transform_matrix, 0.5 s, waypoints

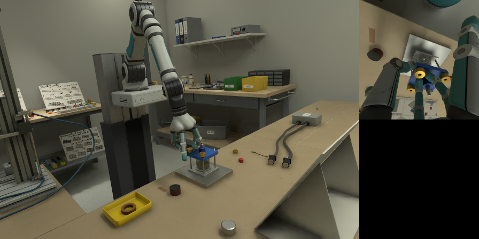R 572 -149 116, 13 11 -99, 61 77 17, 29, tips 0 -23 146, 111 -36 131, 13 18 146, -13 18 146, -112 -36 130. Camera 1165 -801 465, -68 70 -25, 73 68 -8
matrix: -0.780 0.611 0.132 0.572 0.624 0.774 0.109 -0.149 -0.036 0.168 -0.985 0.116; gripper: 0.029; thumb: 0.000 -0.023 0.146; index: 0.111 -0.036 0.131; middle: 0.013 0.018 0.146; ring: -0.013 0.018 0.146; little: -0.112 -0.036 0.130

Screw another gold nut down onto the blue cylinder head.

matrix: -0.927 -0.350 0.134 0.572 -0.337 0.935 0.108 -0.149 -0.163 0.054 -0.985 0.115; gripper: 0.022; thumb: 0.000 -0.019 0.146; index: 0.113 -0.037 0.129; middle: 0.011 0.015 0.146; ring: -0.011 0.015 0.146; little: -0.113 -0.036 0.129
